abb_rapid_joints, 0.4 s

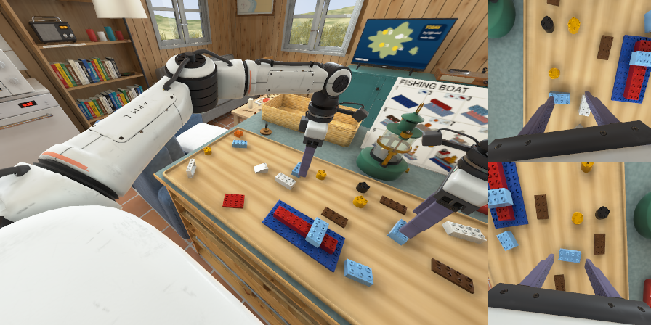R joints 110 26 -112 77 -70 81 -26, 545 -159 70, 0 0 -100, 95 -32 0, 78. L joints 104 18 -105 62 106 -86 -35, 583 128 74, 2 0 -100, -98 -21 -1, 77. Torso joints 273. Base. Camera 138 50 431, 61 45 -65, 59 -80 0
T_ROB_R: MoveAbsJ [109.5,26.0,-112.4,76.6,-69.6,81.1,-25.9], vmax, fine, tool0;
T_ROB_R: g_MoveTo 77.7;
T_ROB_L: MoveAbsJ [103.6,17.7,-104.9,62.2,106.0,-85.9,-35.3], vmax, fine, tool0;
T_ROB_L: g_MoveTo 77.4;
Set_torso [273.4];
Set_base [0.0,0.0,0.0];

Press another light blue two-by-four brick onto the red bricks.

T_ROB_L: MoveAbsJ [100.8,13.8,-103.6,49.1,105.0,-88.6,-55.5], vmax, fine, tool0;
Set_base [-0.2,0.0,0.0];
